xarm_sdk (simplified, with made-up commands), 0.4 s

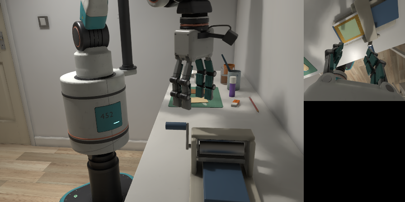R 681 -21 169, -2 1 -100, 13 -99 -2, 74. Camera 1110 -440 361, -78 54 -32, 58 81 -4
arm.set_servo_cartesian([681.4, -20.6, 169.1, -179.0, 0.9, 7.6])
arm.set_gripper_position(526)

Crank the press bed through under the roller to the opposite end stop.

arm.set_servo_cartesian([690.6, -89.5, 155.3, -180.0, 0.0, 39.5])
